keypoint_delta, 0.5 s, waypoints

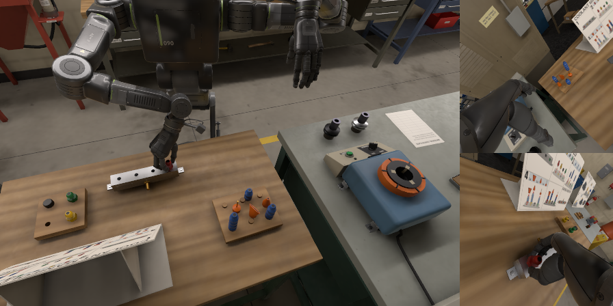R -178 742 532, 0 100 0, -59 1 -81, 20, tips 15 30 124, 24 65 125, 6 65 124, -10 40 60, -21 39 54. L 211 418 648, 0 100 0, -7 0 100, 96, tips 15 12 123, 21 -106 124, 4 -106 125, -13 -107 122, -28 -104 102. Base. Camera 1640, 4 78 62, 100 -6 0

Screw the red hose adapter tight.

R501500499501501463499501536t503523491i498487496m499490495r500501497l500501498 L499500500501500499501500499 B500500500
